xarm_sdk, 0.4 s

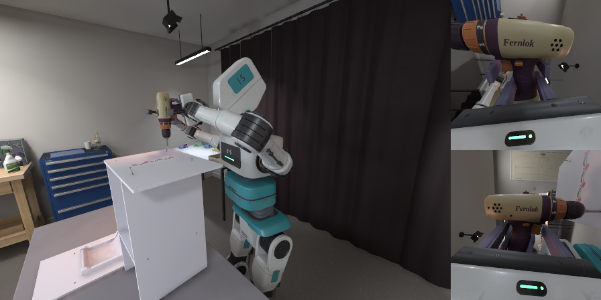R 357 -115 695, -13 99 1, -10 0 -99, 90. L 325 -162 713, 1 -100 8, 18 8 98, 47. Base. Camera 537 785 703, -41 -88 -22, -90 43 -3
right.set_servo_cartesian([356.6, -115.3, 695.2, -89.1, 5.7, 7.4])
right.set_gripper_position(599)
left.set_servo_cartesian([324.7, -161.6, 712.9, 85.3, 10.5, -0.3])
left.set_gripper_position(311)
base.move(0.0, 0.0, 0.0)

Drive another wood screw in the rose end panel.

right.set_servo_cartesian([356.8, -115.6, 697.3, -89.2, 5.7, 7.4])
left.set_servo_cartesian([325.6, -161.9, 717.4, 85.4, 10.4, -0.3])
left.set_gripper_position(245)
base.move(-0.1, 0.0, 0.0)
